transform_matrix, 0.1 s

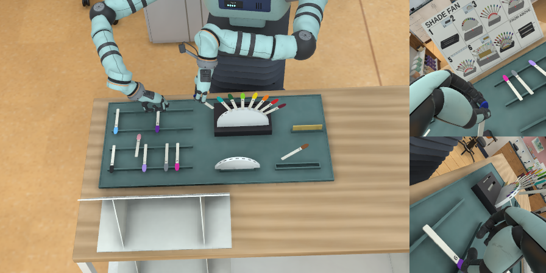R 507 -258 74, 10 3 -99, -17 99 1, 10, tips 15 24 91, 15 55 92, 6 37 63. L 527 -101 210, -6 -29 -96, -95 -28 14, 0, tips 14 -33 104, 18 -46 103, 3 -45 102. Base. Camera 1625 192 1605, -56 -14 -82, -17 98 -6
right matrix: -0.980 -0.171 0.100 0.507 -0.168 0.985 0.032 -0.258 -0.104 0.015 -0.994 0.074; gripper: 0.010; thumb: 0.015 0.024 0.091; index: 0.015 0.055 0.092; middle: 0.006 0.037 0.063
left matrix: 0.305 -0.950 -0.059 0.527 -0.917 -0.277 -0.289 -0.101 0.258 0.142 -0.956 0.210; gripper: 0.000; thumb: 0.014 -0.033 0.104; index: 0.018 -0.046 0.103; middle: 0.003 -0.045 0.102
base: 0.000 0.000 0.000

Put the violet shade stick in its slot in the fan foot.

right matrix: -0.985 -0.171 0.012 0.507 -0.171 0.985 -0.011 -0.262 -0.010 -0.013 -1.000 0.050
left matrix: 0.161 -0.986 -0.039 0.519 -0.968 -0.150 -0.202 -0.091 0.194 0.070 -0.979 0.207; thumb: 0.014 -0.036 0.103; index: 0.017 -0.044 0.103; middle: 0.003 -0.043 0.101
